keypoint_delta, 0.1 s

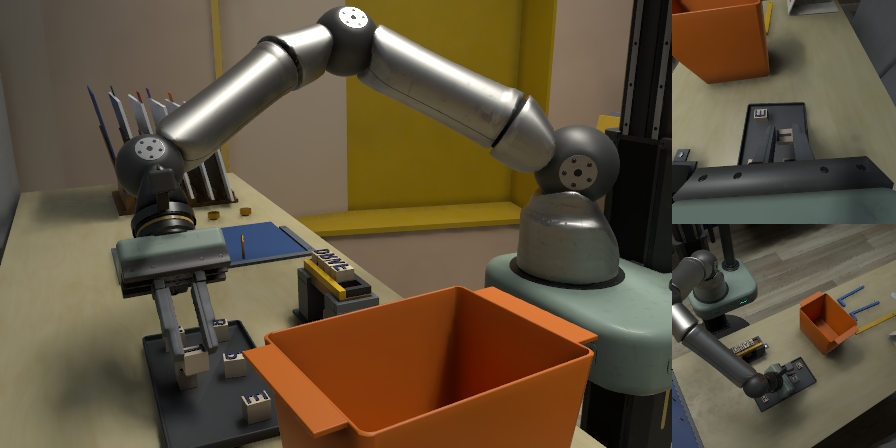R -150 289 565, 32 69 -65, -90 0 -44, 23. Camera 360, 0 28 96, 100 2 0

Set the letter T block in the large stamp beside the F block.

R506495503483500489496500500
